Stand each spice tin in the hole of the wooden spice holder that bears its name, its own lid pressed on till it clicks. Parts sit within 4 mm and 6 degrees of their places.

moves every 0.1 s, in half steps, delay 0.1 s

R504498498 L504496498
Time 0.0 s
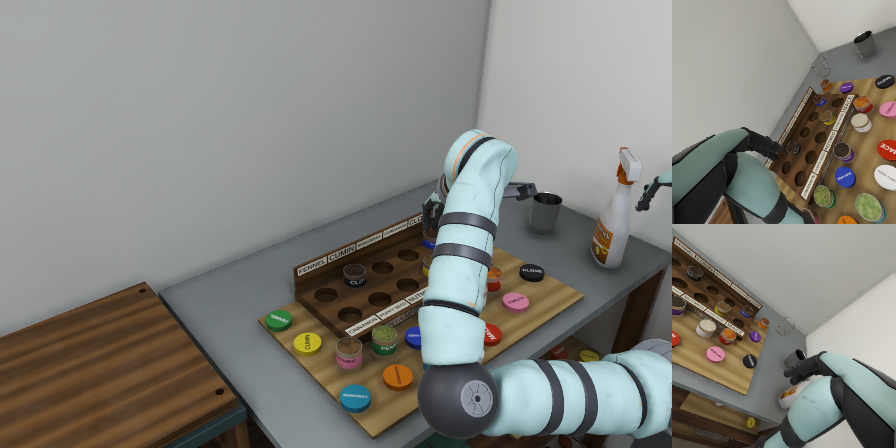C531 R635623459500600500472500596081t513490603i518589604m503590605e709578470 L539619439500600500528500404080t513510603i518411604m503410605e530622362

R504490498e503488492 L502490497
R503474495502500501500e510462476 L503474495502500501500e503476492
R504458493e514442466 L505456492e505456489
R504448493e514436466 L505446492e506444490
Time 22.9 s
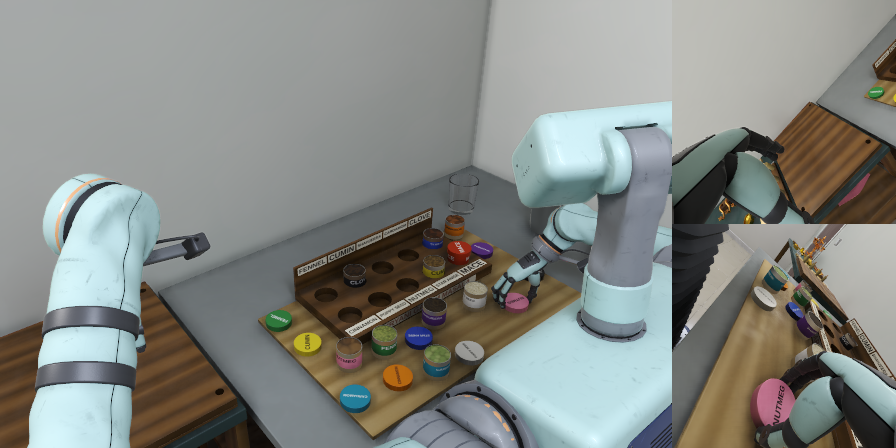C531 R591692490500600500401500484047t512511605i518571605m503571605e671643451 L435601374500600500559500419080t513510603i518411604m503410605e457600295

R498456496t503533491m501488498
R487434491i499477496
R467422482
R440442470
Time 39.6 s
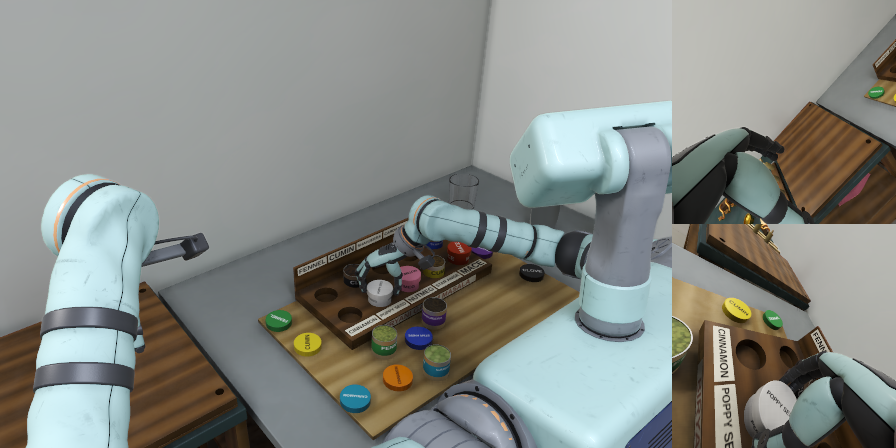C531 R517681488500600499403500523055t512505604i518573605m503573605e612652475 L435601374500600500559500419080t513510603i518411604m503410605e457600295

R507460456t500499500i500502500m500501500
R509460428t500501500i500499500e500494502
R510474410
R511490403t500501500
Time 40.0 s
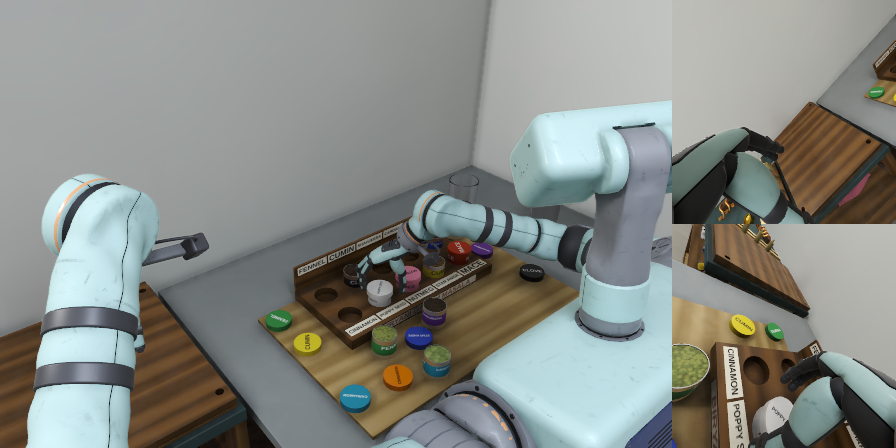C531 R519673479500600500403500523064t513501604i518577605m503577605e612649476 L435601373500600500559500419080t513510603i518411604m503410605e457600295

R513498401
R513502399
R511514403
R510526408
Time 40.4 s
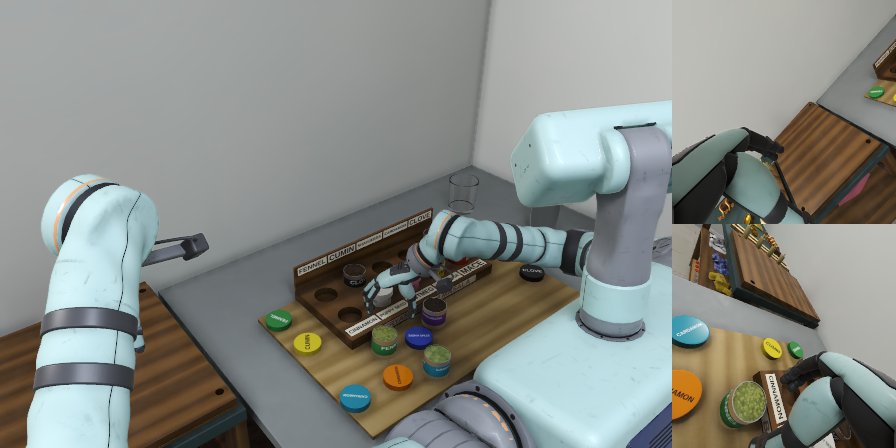C531 R521673454500600500403500524063t513501604i518577605m503577605e609652474 L435601373500600500559500419080t513510603i518411604m503410605e457600295

R509542420e482546473
R508552436
R507548460
R505536482500500500500
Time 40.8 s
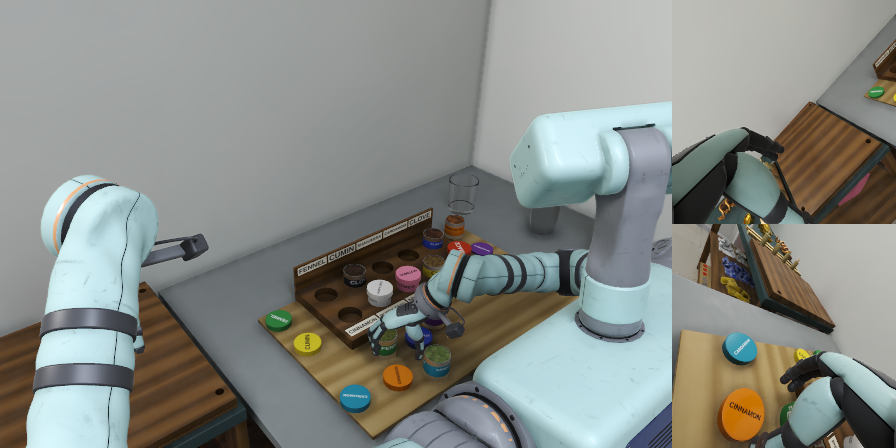C531 R522682439500600500403500524063t513501604i518577605m503577605e607660469 L435601373500600500559500419080t513510603i518411604m503410605e457600295

R504518494
R504504498
hold
hold
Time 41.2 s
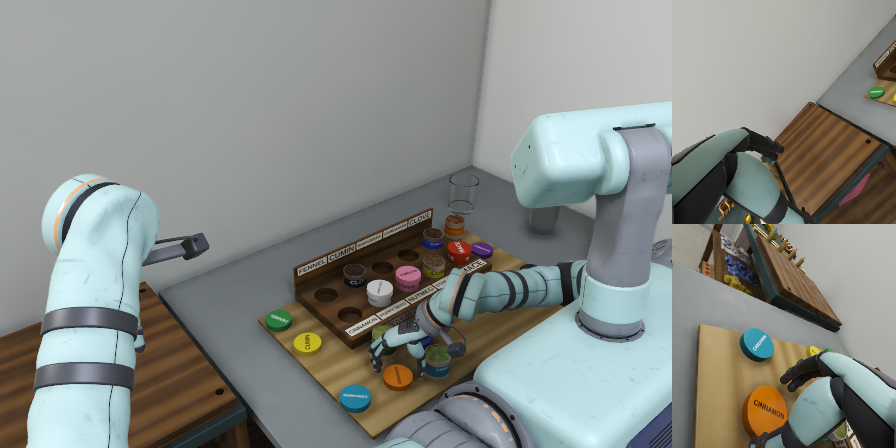C531 R523687437500600500403500524063t513501604i518577605m503577605e608663467 L435601373500600500559500419080t513510603i518411604m503410605e457600295

hold
hold
hold
R502498502
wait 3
R504510498t500505500i500495500m501495500
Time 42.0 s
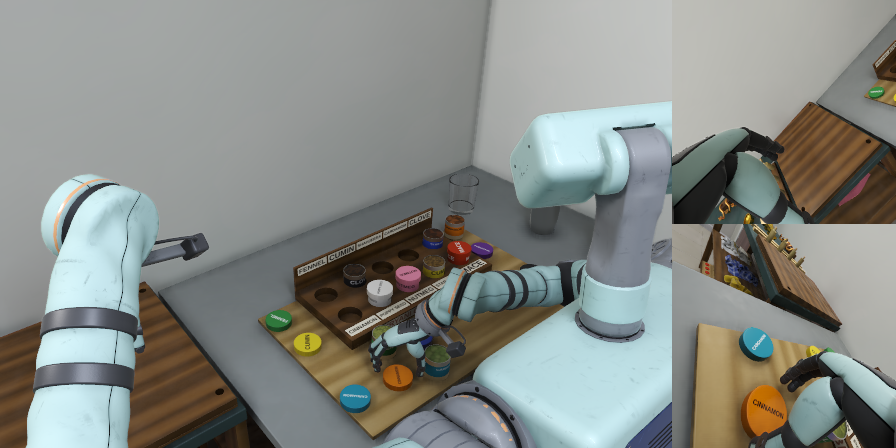C531 R523687437500600500403500524063t513501604i518577605m503577605e608663467 L435601373500600500559500419080t513510603i518411604m503410605e457600295

R504522498
R504520498t500505500i500495500m500495500
R504512500t500505500i500496500m500496500
Rt500508500i500495500
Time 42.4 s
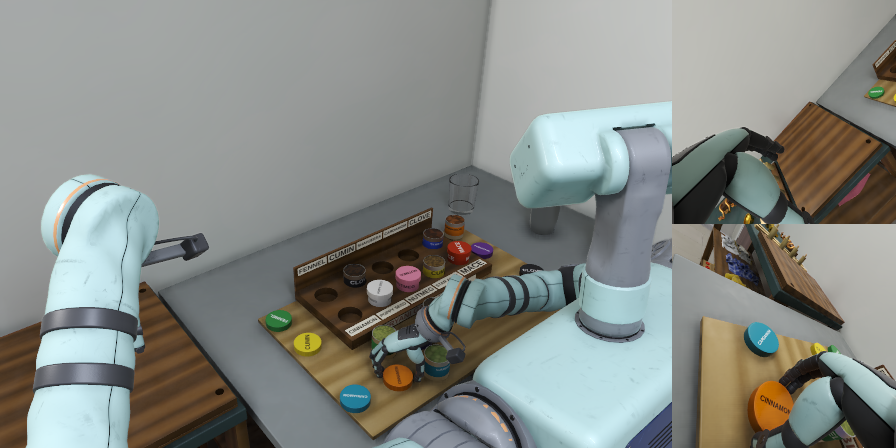C531 R523691437500600500403500524054t513506604i518572605m504572605e609665466 L435601373500600500559500419080t513510603i518411604m503410605e457600295

R502500500502500500500t501520498i500487499m500494499
Rt502531494i500480497m500490498
Rt502526495i500483497
R502494498t502528494i499480497m500488498
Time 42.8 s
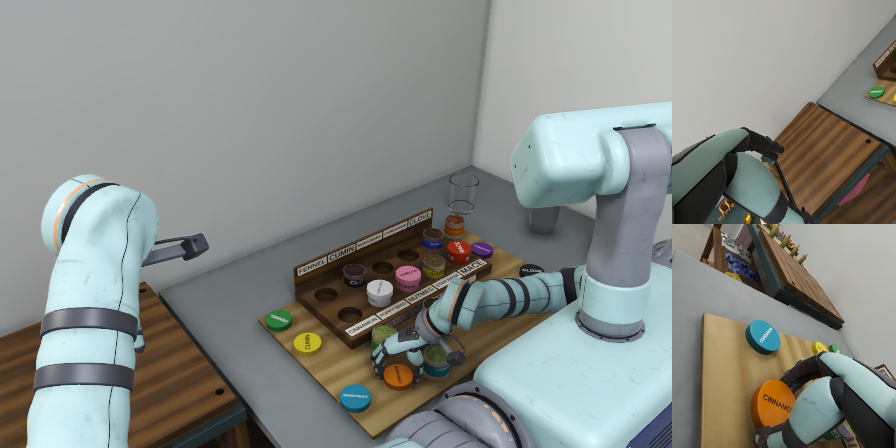C531 R523692437500600501403500524047t513510604i518570605m503570605e610665465 L435601373500600500559500419080t513510603i518411604m503410605e457600295

R504478498500502500500t503532492i499477496m500487498
R504456500500506500500t503533491
R507430511500508500500
R512416527500510500500i499477495
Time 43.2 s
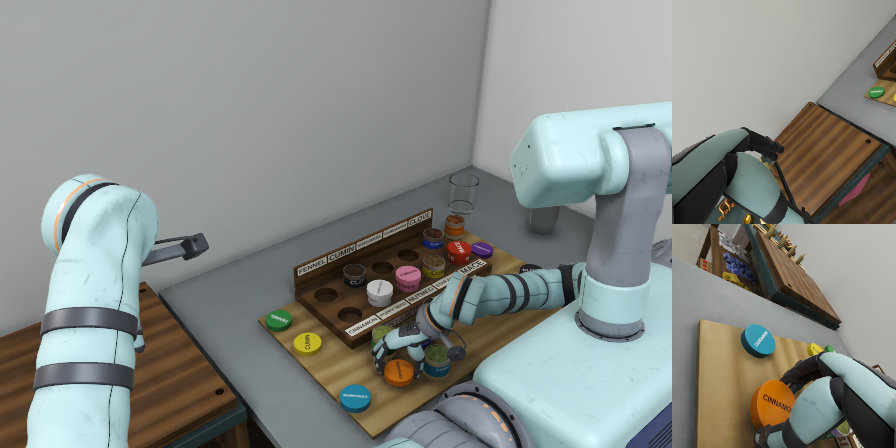C531 R523687437500600501403500526047t513510605i518569605m503569605e608664467 L435601373500600500559500419080t513510603i518411604m503410605e457600295

R522434554500512500500
R533462578500512500500
R540482593500512500500
R541494597500512500500
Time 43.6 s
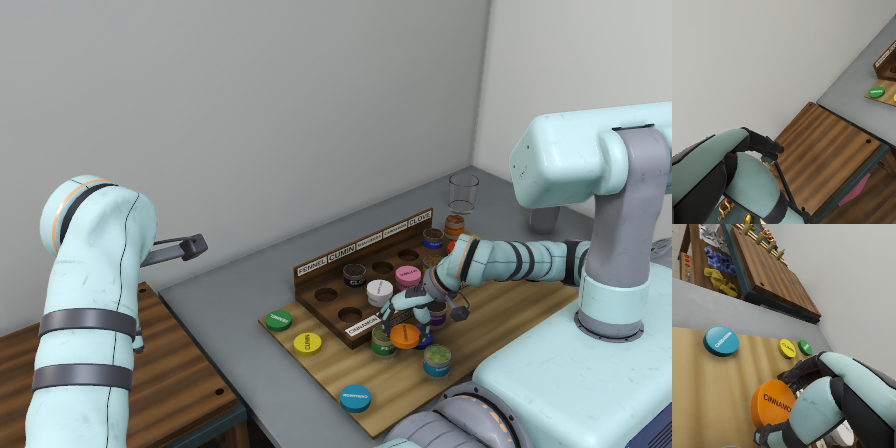C531 R528673451500600500406500535046t513510605i517569605m503569605e616653474 L435601373500600500559500419080t513510603i518411604m503410605e457600295

R541496597500512502500e568488499
R540498595500514500500e560490496
R540498595502514500500
R539498597502512500500
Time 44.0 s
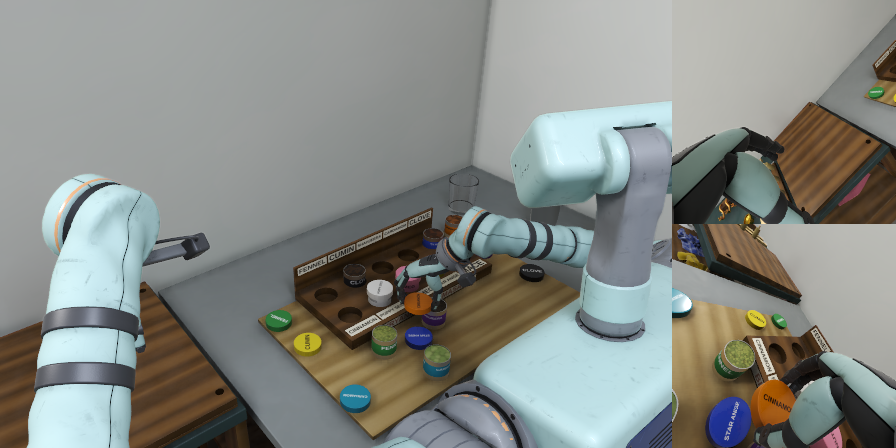C531 R536673470500600499410500543046t513510605i517569605m503569605e627650474 L435601373500600500559500419080t513510603i518411604m503410605e457600295

R539498597502512500500
R540498595502512500500
R542498595500512500500
R540496595500514500500
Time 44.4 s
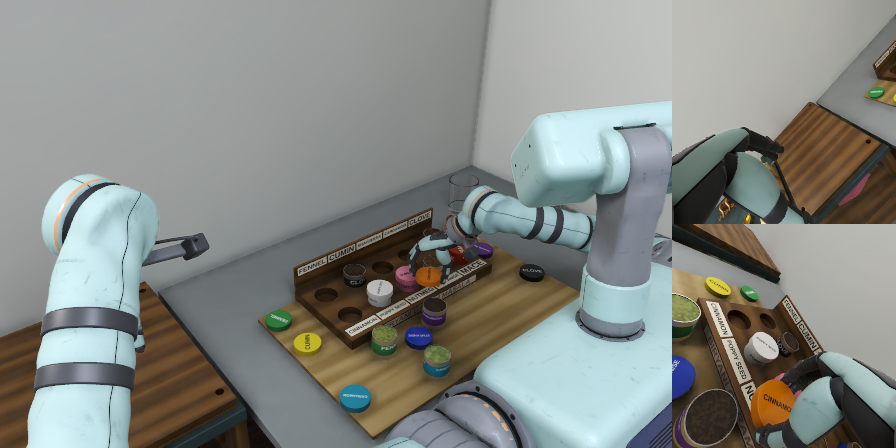C531 R545673494500600500414500552046t513510605i517569605m503569605e638645473 L435601374500600500559500419080t513510603i518411604m503410605e457600295

R540496595502514500500e506496498
R540498595502512500500
R540498595502512500500
R540498595502512498500
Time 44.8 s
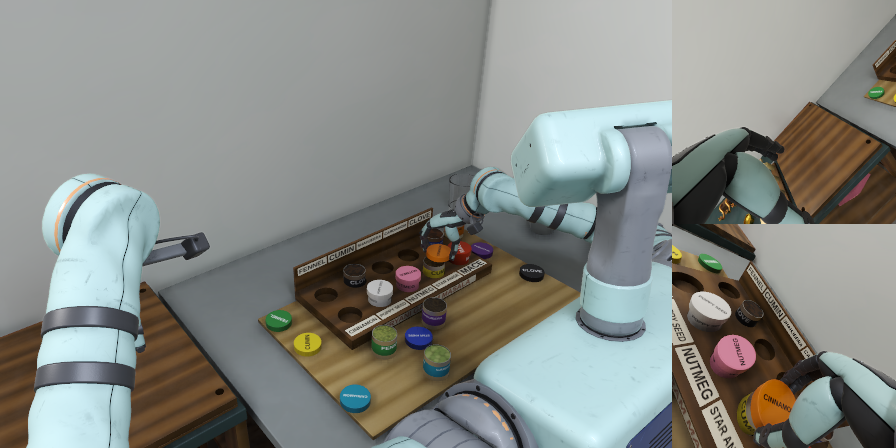C531 R554673516500600500420500560046t513510605i517569605m503569605e639644474 L435601374500600500559500419080t513510603i518411604m503410605e457600295

R538498595502512498500
R538496595502514500500
R538496595502514500500
R538498593502512500500t501533491m502487497
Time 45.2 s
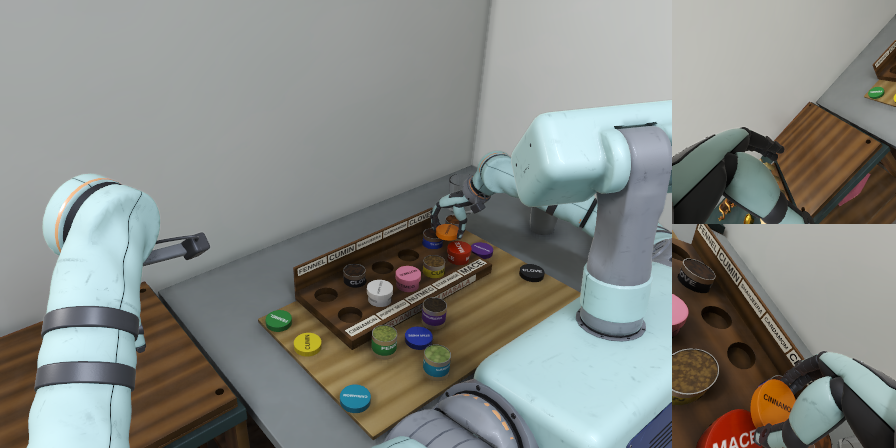C531 R562673538500600500426500567046t513510605i517569605m503569605e634641476 L435601374500600500559500419080t513510603i518411604m503410605e457600295

R536500589502512500500
R532504582502512498500
R522510560502508498500
R514514535502506498500
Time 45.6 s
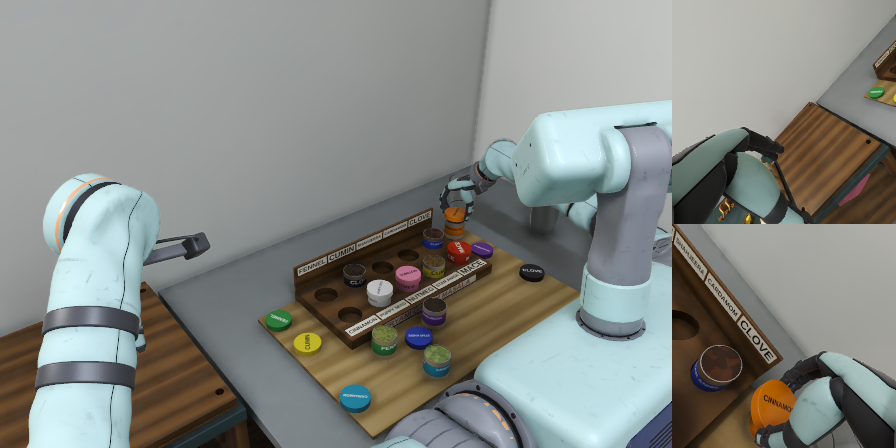C531 R570674557500600499432500573047t511510604i518569605m504569605e624638479 L435601374500600500559500419080t513510603i518411604m503410605e457600295

R507510515
Rt504534491
hold
R500496498
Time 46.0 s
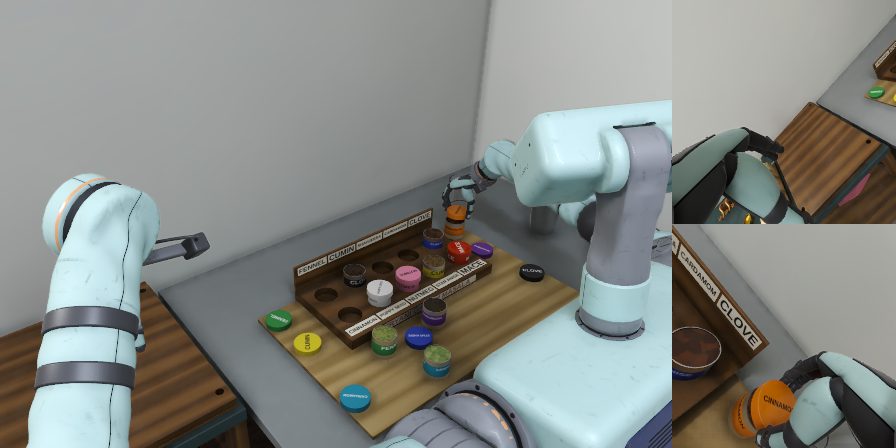C531 R571677560500600500433500575047t511510604i518569605m504569605e622638480 L435601374500600500559500419080t513510603i518411604m503410605e457600295

hold
R498498498
R496502500
R496506500500500502500t505534490m500487497
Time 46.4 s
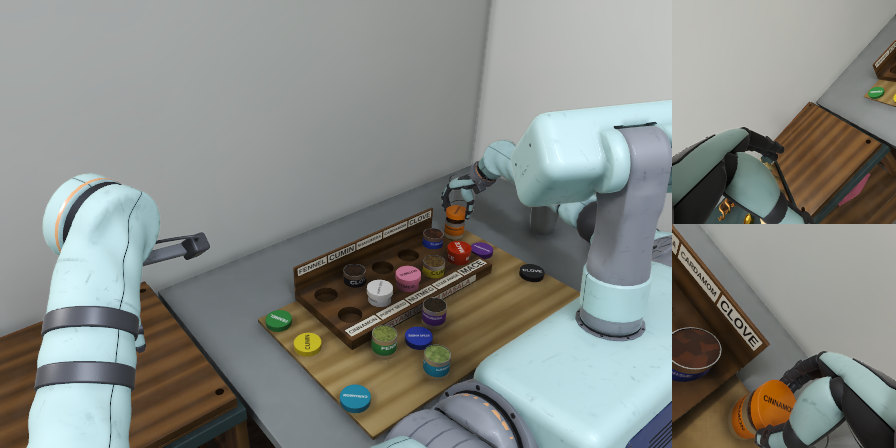C531 R571677561500600500433500574047t511510605i518569605m504569605e621638480 L435601374500600500559500419080t513510603i518411604m503410605e457600295

R498508500
R500510498
R500514498
R500518498
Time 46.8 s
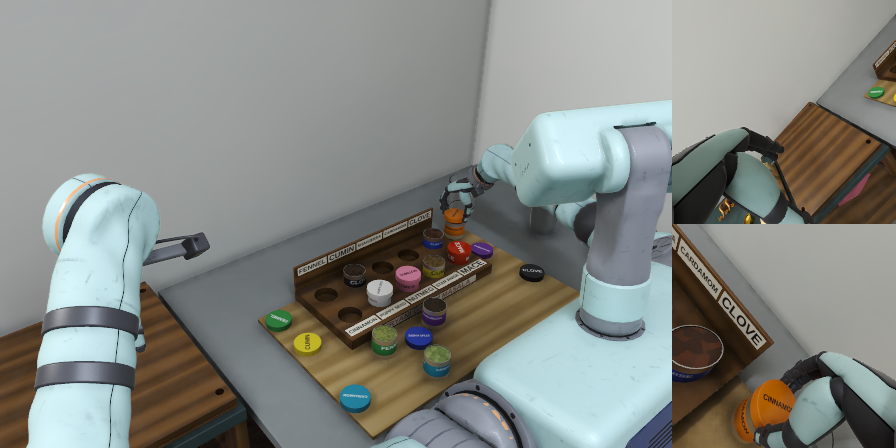C531 R570680561500600500433500574046t513510604i518569605m503569605e621639480 L435601374500600500559500419080t513510603i518411604m503410605e457600295

R502520498
R502524498
R500522500
R502528498
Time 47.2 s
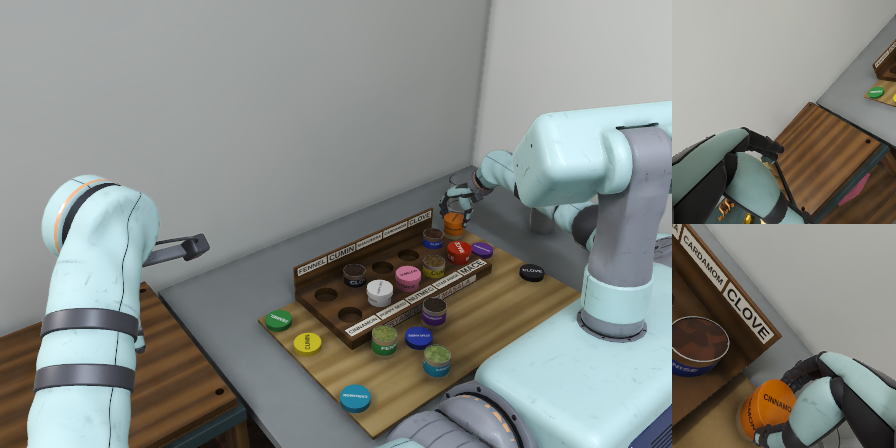C531 R570683561499600501433499575046t513510604i518568605m503568605e619640479 L435601373500600500559500419080t513510603i518411604m503410605e457600295

R502528500
Rt503534491m500489498
hold
hold
R502502500
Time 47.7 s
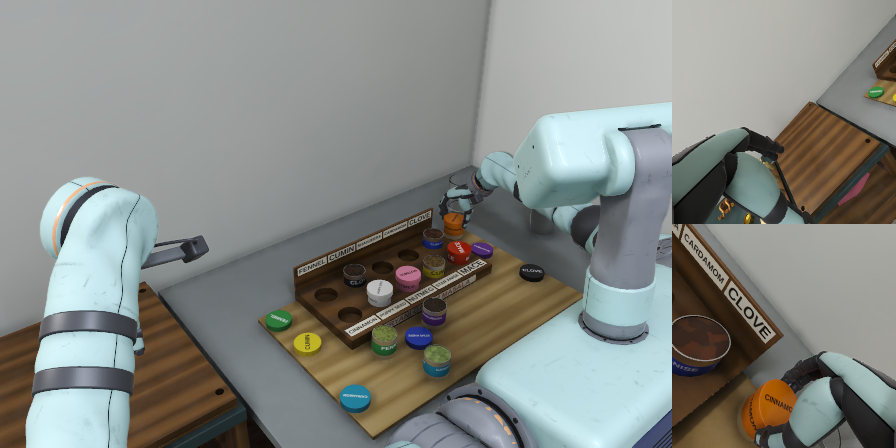C531 R570683561499600501433498575046t512510604i517568605m503568604e619640479 L435601373500600500559500419080t513510603i518411604m503410605e457599295

R500476498
R491442485
R478410466
R464410443
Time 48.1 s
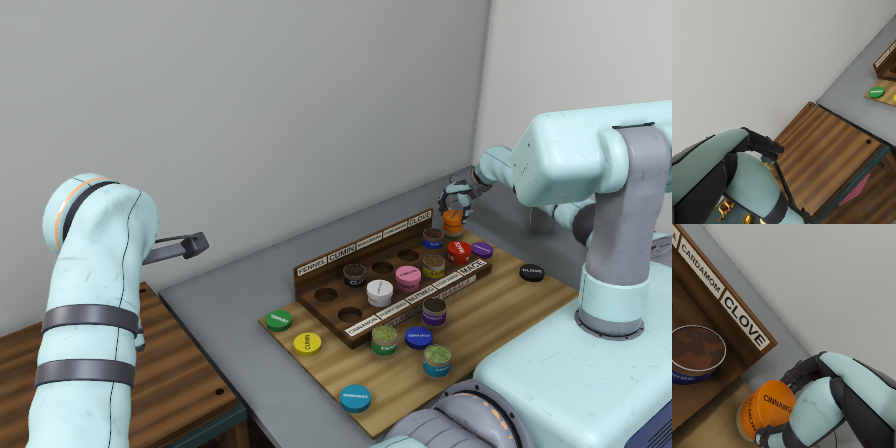C531 R569678560500600500433500575046t512510604i517569605m502569605e621639480 L435601374500600500559500419080t513510603i518411604m503410605e457600295

R451426426
R441448420
R435464419
R434478417
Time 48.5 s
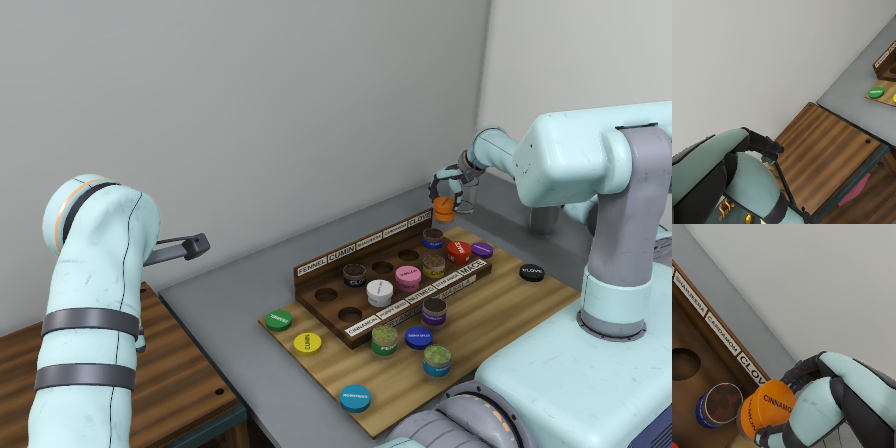C531 R558662545500600501433499575046t512510604i517569605m502569605e626636480 L435601373500600500559500419080t513510603i518411604m503410605e457600295

R432488415
R432492413
R432494411
R432496411
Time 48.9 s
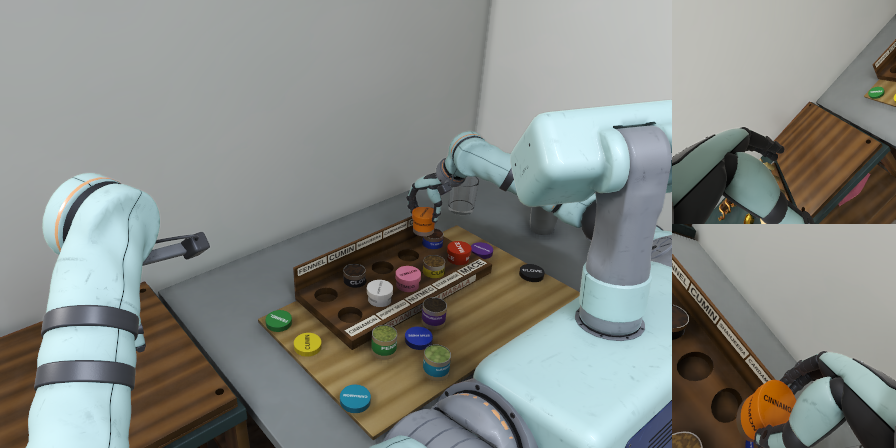C531 R541660525500600501433499575046t512510604i517569605m502569605e622638480 L435601374500600500559500419080t513510603i518411604m503410605e457600295

R434498413
R434498413
R434498415
R434496415
